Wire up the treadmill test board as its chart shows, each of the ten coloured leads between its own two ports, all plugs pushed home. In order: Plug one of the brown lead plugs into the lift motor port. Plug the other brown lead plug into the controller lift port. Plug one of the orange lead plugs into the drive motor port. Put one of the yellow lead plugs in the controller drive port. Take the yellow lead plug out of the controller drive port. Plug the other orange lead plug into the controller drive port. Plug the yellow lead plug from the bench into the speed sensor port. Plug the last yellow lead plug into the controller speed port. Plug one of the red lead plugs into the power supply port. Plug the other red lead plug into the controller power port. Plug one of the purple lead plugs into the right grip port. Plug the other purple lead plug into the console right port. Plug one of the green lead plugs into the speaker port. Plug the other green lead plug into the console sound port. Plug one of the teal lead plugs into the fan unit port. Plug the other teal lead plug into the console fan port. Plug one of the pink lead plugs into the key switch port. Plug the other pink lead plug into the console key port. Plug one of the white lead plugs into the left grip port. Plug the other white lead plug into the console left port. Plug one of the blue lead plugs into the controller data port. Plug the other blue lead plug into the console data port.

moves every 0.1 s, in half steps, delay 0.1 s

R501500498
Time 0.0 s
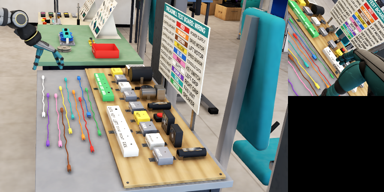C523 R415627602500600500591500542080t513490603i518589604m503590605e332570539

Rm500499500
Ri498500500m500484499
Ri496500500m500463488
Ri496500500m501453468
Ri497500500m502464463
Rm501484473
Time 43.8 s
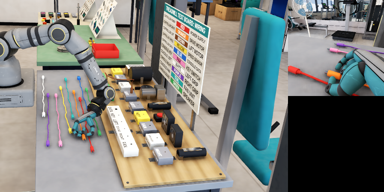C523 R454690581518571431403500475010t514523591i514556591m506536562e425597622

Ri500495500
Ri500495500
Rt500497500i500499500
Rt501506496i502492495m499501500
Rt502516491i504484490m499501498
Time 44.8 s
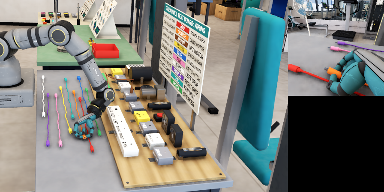C523 R454692580518571432403500475001t515528590i516547591m506536557e425598622

R500492500t502516492i503485491m500500498
R500480500t501512494i502489494m500500498
R500464500t501510495i502490495m500500498
R500452500m500501498
R500452500
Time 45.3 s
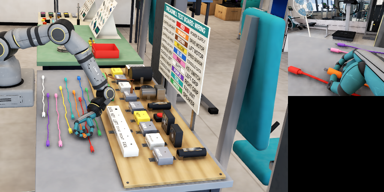C523 R454689580518571432403500475001t514528590i517548591m505537554e425595622

R500460500
R500476500
hold
hold
hold
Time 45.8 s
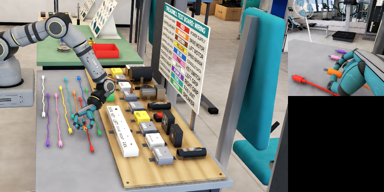C523 R454682580518571432403500475002t514528590i517548591m505538552e423590622

R504488509503504499500
R506474525507510500500
R511452550514520500500
R516432569524528499500
R520414588533540497500t502512494i501488493
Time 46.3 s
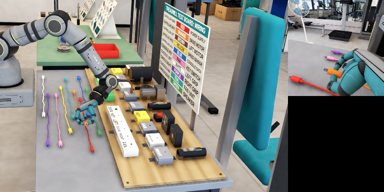C523 R455678585514574434402501481001t514528590i517548592m505538552e422588623

R522402601541548495500t502514493i501486492
R523400609548556492500t503516491i502484490
R525402615552558488500t503518490i504483489
R524414616555560485500t504520488i504481487
R524426624554560482500t504522486i504480485
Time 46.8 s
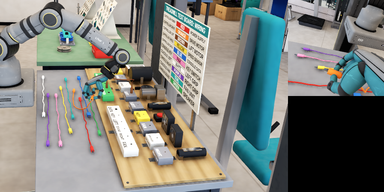C523 R458661605500589454401507514001t514528590i516547591m505538552e417581621

R525442629552562478500
R524454635551562475500
R524466643549562472500
R522472646548562469500
R524474650546564465500
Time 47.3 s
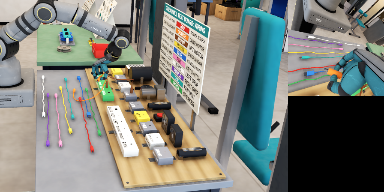C523 R464648636505600492420508560001t513529590i516547591m505538552e412574619

R523476651542564463500
R522478653539566461500
R521480655534566460500
R521486658528566459500
R521492658522566457500
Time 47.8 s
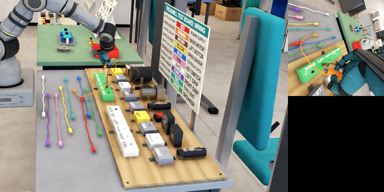C523 R469644669533594512457504590001t513529590i516547591m505538552e401564621

R521500658516566456500
R521504658512568455500
R520510659506568457500
R522512660501568458500e560544573
R523512663495566459500e572566604
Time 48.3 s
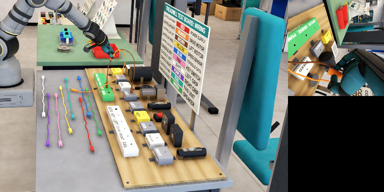C523 R474643699560580501499500600001t513529590i516547591m505538552e399562629

R523516663491562461500e570590634
R522524660488554466500e554610654
R521534655489544472500
R524556635491530480500
R524578612494520487500
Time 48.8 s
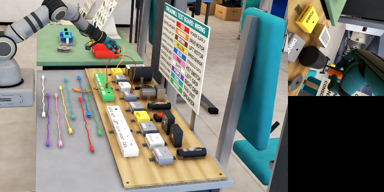C523 R480646732572563469539500592001t513529590i516547591m505538552e412580655

R524600574
R522612544
R518608516
R515596498
R512572481
